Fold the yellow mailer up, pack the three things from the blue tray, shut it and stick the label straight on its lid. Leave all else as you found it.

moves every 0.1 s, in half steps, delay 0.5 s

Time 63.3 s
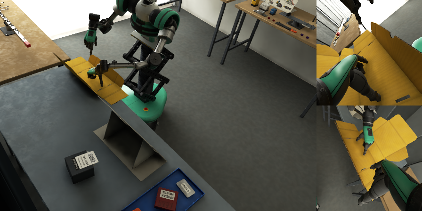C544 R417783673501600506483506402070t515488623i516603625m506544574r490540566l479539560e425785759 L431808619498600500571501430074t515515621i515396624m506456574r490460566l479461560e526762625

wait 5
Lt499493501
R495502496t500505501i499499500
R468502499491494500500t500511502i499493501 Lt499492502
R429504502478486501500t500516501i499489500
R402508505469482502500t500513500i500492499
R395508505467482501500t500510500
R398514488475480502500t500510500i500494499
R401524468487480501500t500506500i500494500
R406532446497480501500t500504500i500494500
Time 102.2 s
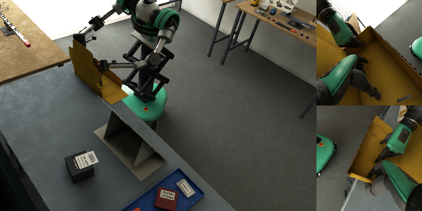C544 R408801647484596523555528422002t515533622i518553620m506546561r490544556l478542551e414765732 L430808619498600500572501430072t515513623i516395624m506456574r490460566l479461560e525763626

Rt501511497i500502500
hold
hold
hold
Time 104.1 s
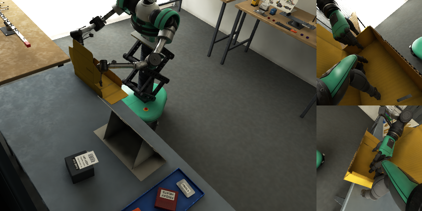C544 R409798646498600501558502418040t515509624i515585626m506544572r490540563l479539556e414770740 L430808619498600499572501430072t515512623i516395624m506456574r490460566l479461560e524763626

R492500494501566487500
R492502494501568487500m500500499 Lt498486503
R491502496500568489500
R493504495498568488500
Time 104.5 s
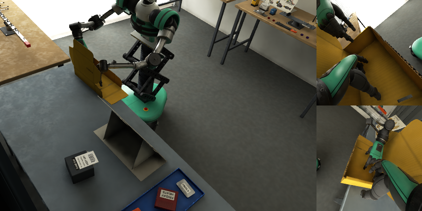C544 R408785647501600500546500411041t515508624i515585626m506543576r490541566l478540559e412768741 L430808619498600500572501430072t516513623i516396624m506456574r490460566l479461560e524763626

R493504495498566488500
R493504495500566489500
R493506495502566490500 Lt498485504
R499518493500562489500 Lt498484504
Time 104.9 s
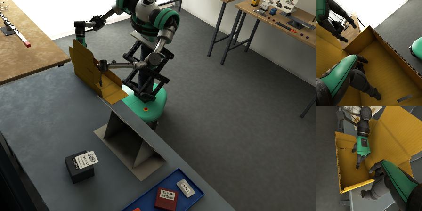C544 R407784646509600497501497400041t515508624i515585626m506543575r490541566l478540560e413771746 L430808619498600500572501430072t515513623i515396624m506456574r490460566l479461560e524763626

R499522493500550491500
R499516493502528496500
hold
hold
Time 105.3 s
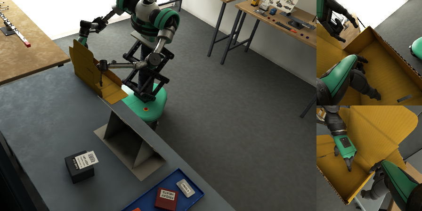C544 R406784646514598490450498414041t515508624i515585626m506543574r490541566l478540560e417776747 L430808619499600500572501430073t515513623i515396624m506456574r490460566l479461560e524763626

hold
hold
Lt498484503
R497506497
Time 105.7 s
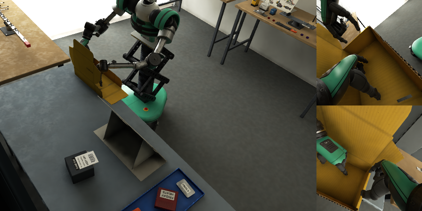C544 R407786645515598486431500428041t515508624i515585626m506543574r490541566l478540560e420779746 L430808619498600500572501430072t515513623i515396624m506456574r490460566l479461560e525763626

hold
Lt499483504
R495504496
hold
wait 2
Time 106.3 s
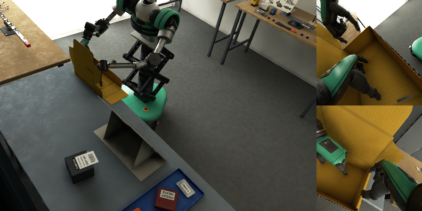C544 R407786645515598486431500427041t515508624i515585626m506543574r490541566l478540560e420778745 L430808619499600500572501430072t515513623i515395624m506456574r490460566l479461560e525763626

hold
hold
hold
Lt498484503
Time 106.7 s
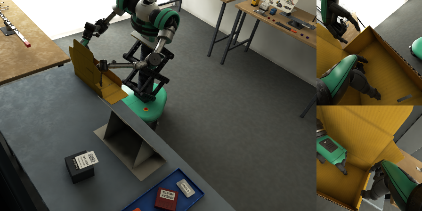C544 R406786645515598486431500427041t515508624i515585626m506543574r490541566l478540560e420779746 L430808619499600500572501430072t515513623i515395624m506456574r490460566l479461560e524763626

hold
Lt498485503
Lt498485503
Lt498486503
Lt498487503
hold
hold
Lt498487503i500513503
Lt498487503
hold
hold
Lt498488503
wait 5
R496510498499502497500 Lt499489503
R494516499 Li501513503
R494522499 Lt498489503
R494524498500502500500
R497526497
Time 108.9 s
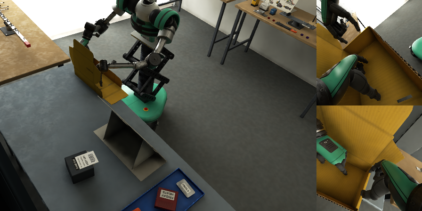C544 R406786645515598486431500427041t515508624i515585626m506543574r490541566l478540560e420778746 L430808619498600500572501430073t515514622i515396624m506456574r490460566l479461560e525763626

R497534497
R497534497i500501499
Rt499501501
R497534497 Lt500489502
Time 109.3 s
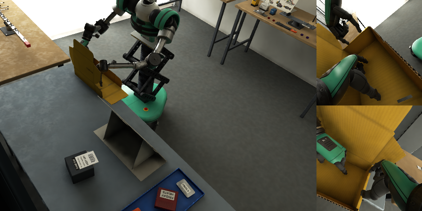C544 R406789646515598485431500428041t515508624i515584626m506543574r490541566l478540560e421779747 L430808619498600500572501430073t515514622i515396624m506456574r490460566l479461560e524763626

Rt498501501i499501500
hold
Lt500490503i502513503
hold
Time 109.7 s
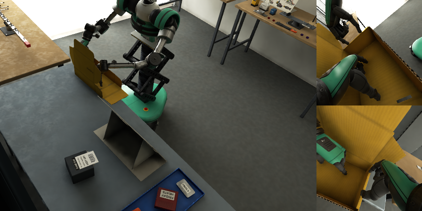C544 R406789646515598484430499428041t516508624i516585625m506543574r490541566l478540560e421780747 L430808619498600500572501430073t514514622i514396624m506456574r490460566l479461560e524763626

Rt498501501
hold
Rt497501501i499502501 Lt501490502
R499528497t497501500 Li503512503
R499510497t497498500
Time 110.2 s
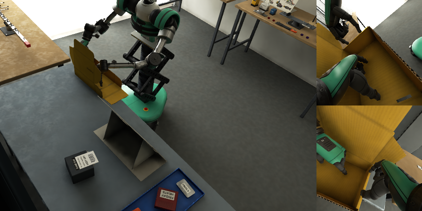C544 R406789646516598485430500428041t516508624i515585625m506543574r490541566l478540560e421780747 L430808619498600499572501430073t514513622i515396624m506456574r490460566l479461560e524763626

R500496496t499504500i500493500m500500499r500500499l501500499 Lt501491502
R499496493t501515499i502481498m500500497r500500497l501500498
R499502493t503529495i504469494m500500497l501500497 Lt499492502
R498516495t501495500i500508500m500500501r500500501l500499501
R499526497l500500502 Li500513504
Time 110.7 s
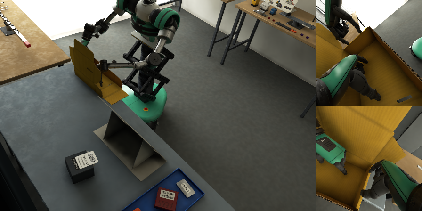C544 R406789646516598485430500428040t516509625i515585626m506543574r490541566l478540560e421780747 L430808619498600500572501430073t514514622i515396624m506456574r490460566l479461560e524763626

R497532497t499481501l500500502 Li500513503
R501540498t498482501i499508500
R501540498t497480500 Lt499492502
Rt496478500i499505500 Li501509502
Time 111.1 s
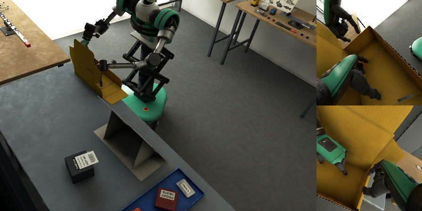C544 R406788645515598485430500429016t516523624i517566624m506543572r490541564l479540558e421779746 L430808619498600500572501430073t516513622i517395624m506456574r490460566l479461560e524763626

Rt496475500i499506500 Li502508502
Rt496474500 Lt500492502i502507502
Rt495473500i499507500 Li502506502
Rt495472499i499507500 Li502505501
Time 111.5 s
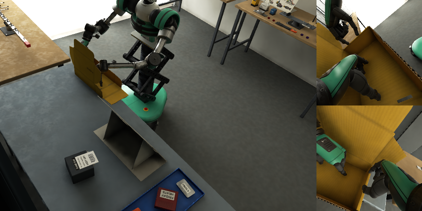C544 R406789645515598483430498429026t517521623i515582625m506543574r490541566l479539559e421780747 L430808619498600500572501430072t515514622i515399625m506456574r490460566l479461560e524763626

R504540502t495471498i500505499 Lt499493501
Rt494470497 Li501505501
Rt493470497i500500499 Li501504501
Ri500497500
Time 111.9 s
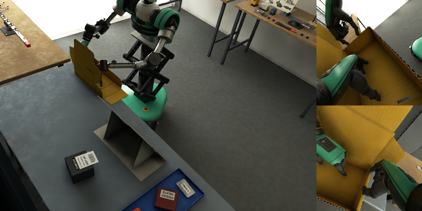C544 R406789645515597483430498429031t517517623i515584626m506543574r490541566l479539559e421780747 L430808619498600500572501430072t515515622i515399625m506456574r490460566l479461560e524763626

Rt493494498i501493502 Li501503501
Rt492502498i501491502
Rt492506499i501489502 Lt500494501i501503501
Rt492509500i502488502 Li501503501
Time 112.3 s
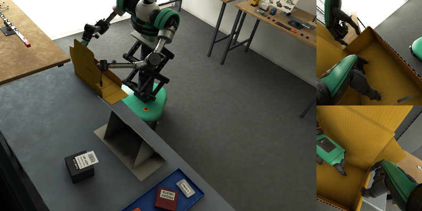C544 R406789644516598484430500429041t518510624i515590625m506543574r490541566l479539559e421780746 L430808619498600499572501430072t515514622i516398625m506456574r490460566l479461560e524763626

Rt492512501i502486502 Li501502501
Rt491513501i502485502 Li502502501
Rt491513500i502483501
Rt490512500i502482501 Lt501495501
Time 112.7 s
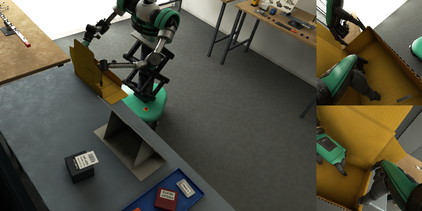C544 R407790645513597482430496429065t517488622i514593624m506543574r490541566l479539559e422781748 L430808619499600499572500430072t514514622i515397624m506456574r490460566l479461560e524763626

R496526498t490511499i503481500e495496502 L501526498t501486504i501505502
R497490497509494495500t490510499i503479500 L501488498t500482503i500509502
R501458494508486497500t490509499i503479499 L503444497503498497500t501480503i500512502
R506454487504468502500i500492499 L515410491504492502500i500511501
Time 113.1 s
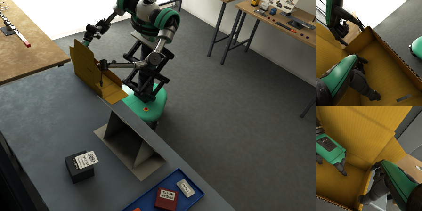C544 R407789645513597482429496429059t517494622i514593625m506543574r490541566l479539559e422781748 L430808619499600499572500430073t514513622i515395624m506456574r490460566l479461560e524763626

R516472483499448506500t505501502i499509500 L535400485504484506500t500491500i500510500
R521494481499438508500t507500502i498512501 L557422475506474507500t500492499i500510499
R520500478499438508500t507500502i499510501 L570442465507468509500i500510500e594492480
R517504475499438508500 L574454460509464510500t500498500i500504500
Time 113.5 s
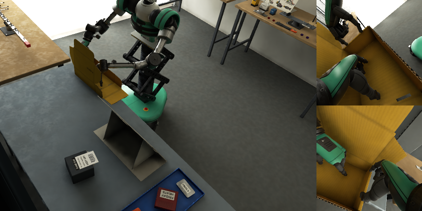C544 R406788644515598485431500428038t510506622i517576626m506543574r490541566l479539559e420778746 L431807619500600499572499430058t515501625i515401626m506456574r490460566l479461560e525762625

R517502475499438508500 L575458458507464509500t500501500
R519502478499438508500 L571468461506464507500t501484498i501517498m500500498r500500498l500500498
R519502478498438510500 L567476461504464506500t500499500i500502500m500501500r500501500l500500499
R519502478498438510500 L562490464505462504500t501489499i501511499m500500499r500500499
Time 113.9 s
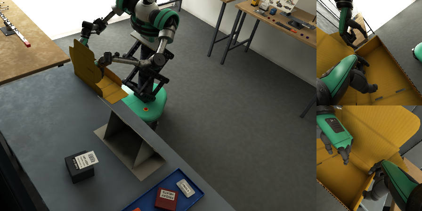C544 R409783642515598490455498411039t512508624i516581625m506543574r490541566l479539559e417775744 L437790616497600501579503438040t515489625i515413626m506456574r490460566l479461560e534759621

R519502478499438508500 L556504461504462502500t499507501i499493501m500500501r500500501
R520502478499438508500 L552514461502464501500i499495500
R520502478499438508500 L545514467500466500500
R518506479499440508500 L528510482
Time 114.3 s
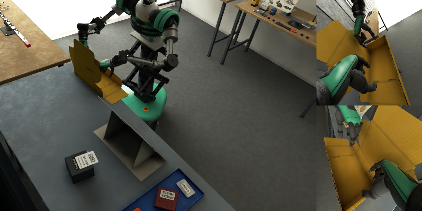C544 R412783637512599496498497400040t515509625i515585626m506543574r490541566l479539559e415771739 L451781607489599503591511461030t515484624i515422625m506456574r490460566l478461560e554758619

R517518481499446508500 L509504493498492499500
R510554487498466506500
R504588495499486502500
R502608501
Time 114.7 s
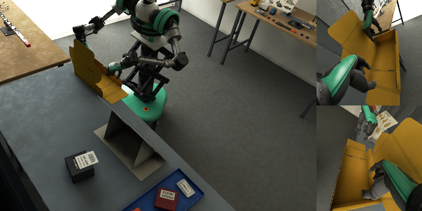C544 R416783632506600500541497409040t515509625i515585626m506543574r490541566l479539559e415765731 L463781599486599502598514487028t515483624i515423626m506457574r490460566l478461559e570755621

R502600501
R502576501
R502548501
R502534501
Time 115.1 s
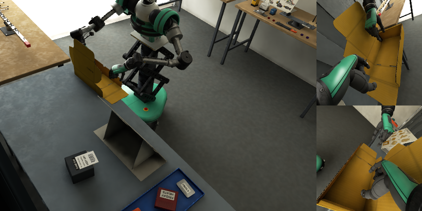C544 R419790629501600500571500430040t515509625i515585626m506543574r490541566l479539559e419762722 L466782596486599500599514497032t515486625i515421625m506457574r490460566l478461559e574753622

R498544504i500501499
R498546504
hold
R496546505t500504500
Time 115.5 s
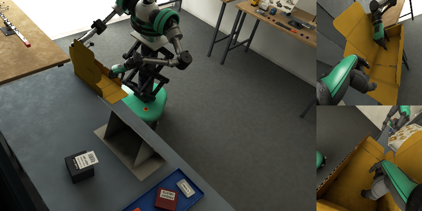C544 R419807629501600501571500430040t515509625i515585626m506543574r490541566l479539559e421766723 L466782596486599500599514497032t515486625i515421625m506457574r490460566l478461559e574753622

Ri500503501
Rt499506501i499504501
hold
Rt499506501 L494504493
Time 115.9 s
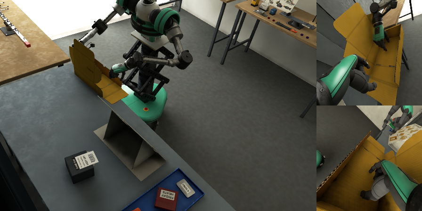C544 R420808628499600499571500430043t515506624i515584625m506543574r490541566l479539559e422766722 L467781597486599500599514496032t515486625i515421625m506457574r490460566l478461559e574753622

Rt500507501i499504500 L491506490
hold
Ri499505501 L495506491
Rt500508501
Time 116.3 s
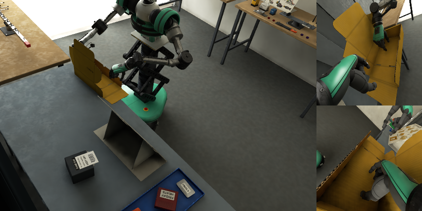C544 R420808628500600499571500430043t515506624i515584625m506543574r490541566l479539559e422766722 L467781597486599500599514496032t515486625i515421625m506457574r490460566l478461559e574753622

L496504494
L499504493
Rt500508500i500505499 L519514478503492503500
Ri500506499 L540526458501484507500
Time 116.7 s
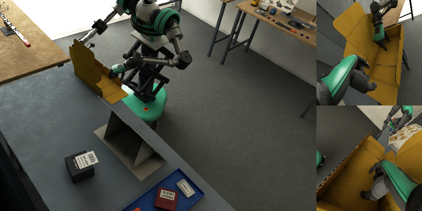C544 R420807628500600499571500430042t515506624i515584625m506543574r490541566l479539559e422766722 L466782597486599500599514496032t515486625i515421625m506457574r490460566l478461559e574754622

L518538438502486501500
L478544425502492490500
Rt500508500 L446548420503496484500
L439546419501498483500
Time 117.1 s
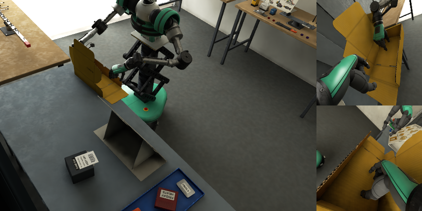C544 R419807628500600499572500430041t515507625i515584626m506543574r490541566l479539559e422766722 L467782596486599500599514496032t515486625i515421625m506457574r490460566l478461559e574753622

L436550431500498485500
Rt499508500 L432552446498498488500
Ri499504500 L429546489499500493500
L433532530499500497500
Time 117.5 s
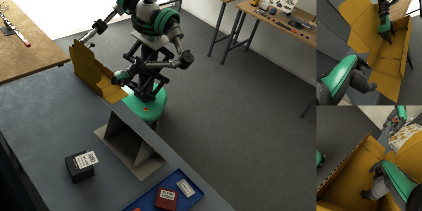C544 R419807628499600500571500430042t515507624i515585625m506543574r490541566l479539559e422766722 L469789584487599500599513505032t515486625i515420625m506457574r490460566l478461559e569756622

L467518551498496504500e519514506
Rt500509501 L508510552498490510500
L529508550499486513500
Rt501509501 L525508552500486515500
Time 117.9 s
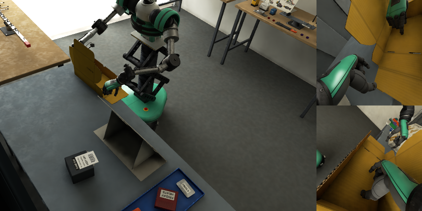C544 R419807628499600499571500430042t515508624i515586625m506543574r490541566l479539559e422766722 L458797573496600501600504506032t515486625i515420625m506457574r490460566l478461559e552758619

Rt502509501i499504500 L513510556500488515500
L503510558498488514500i501501500
L492508558498490514500
Rt503509500 L480508557499492513500
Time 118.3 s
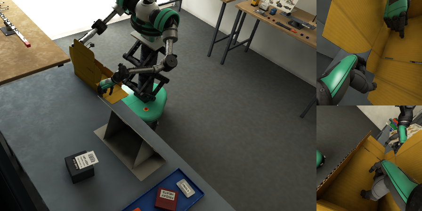C544 R419808628500600500572500430042t515508624i515586625m506543574r490541566l479539559e422766722 L452801582494600499599506509032t515486625i515420625m506457574r490460566l478461559e553761621

Ri498505500 L467510551499492513500
L455512544496490514500
L449512532495492515500
Rt504510500 L443510521495496515500
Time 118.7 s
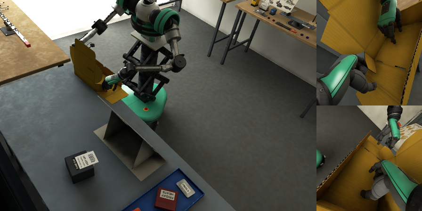C544 R419807628499600500572500430042t515508625i515585625m506543574r490541566l479539559e422766722 L456802594483598497597517519033t515486625i514420625m506457574r490460566l478461559e567763624

L441510500498500510500
L446508483
Ri499504500 L499496473501500498500
L561486474502498494500i500499500
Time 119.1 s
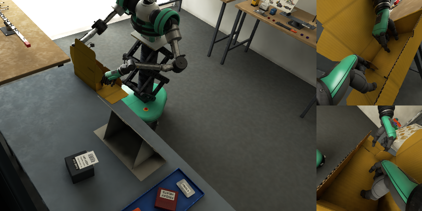C544 R419807628499600500572500430041t515508624i515586625m506543574r490541566l479539559e422766722 L449802605472596492592529526032t515486625i515421625m506457574r490460566l478461559e567770630

L603482473503500493500
Ri498503500 L610484472503502493500
Rt503509501 L611488470502504494500
L610492472
